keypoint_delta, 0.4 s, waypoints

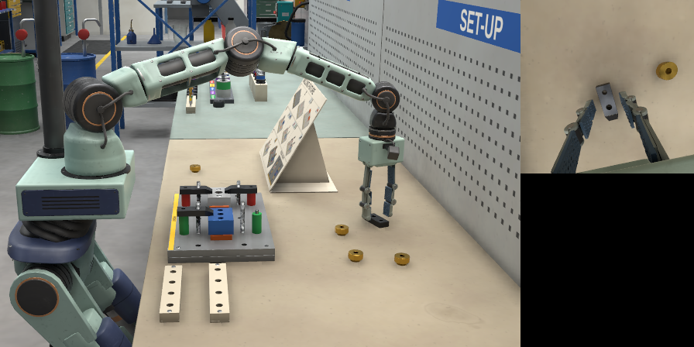R 296 592 1654, 0 100 0, -90 0 -43, 50. Base. Camera 630, 0 29 96, 100 -1 0

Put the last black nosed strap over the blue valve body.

R501514501500500498500500497 B500500500
